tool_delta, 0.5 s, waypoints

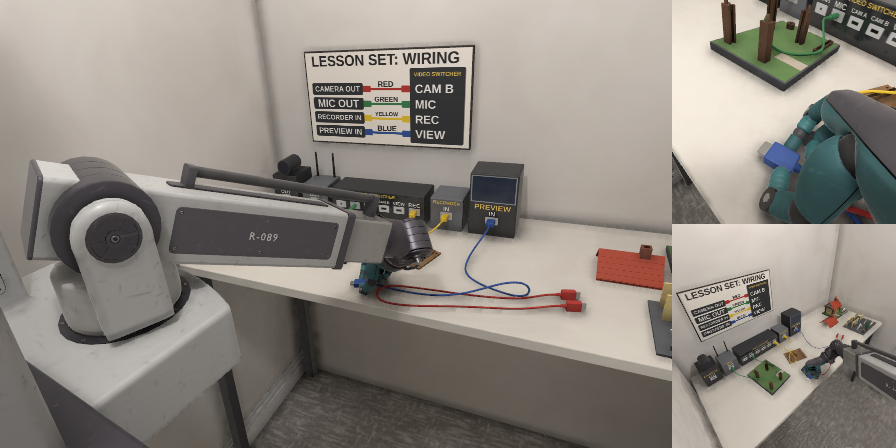R 10 599 919, -46 89 0, 1 1 100, 1, tips 18 32 104, 19 64 104, 7 31 74, -8 28 67, -17 30 59. Base. Camera 596, -3 43 90, 100 8 0

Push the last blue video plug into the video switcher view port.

R508500485500500500499t500505497i501494497m500501497r500501497l500501499 B500500500
